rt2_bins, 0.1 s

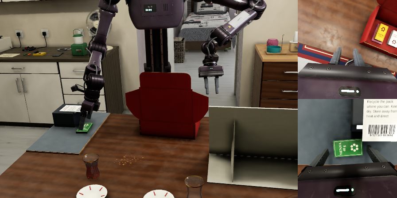R 428 -374 48, -6 -34 -94, -99 15 1, 110. L 388 232 146, 44 -1 -90, -1 -100 0, 34. Base. Camera 1788 -88 658, -93 1 -35, 3 100 -5

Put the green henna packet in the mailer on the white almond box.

0 128 126 123 128 127 127 0 128 128 128 128 128 128 176 128 128 128
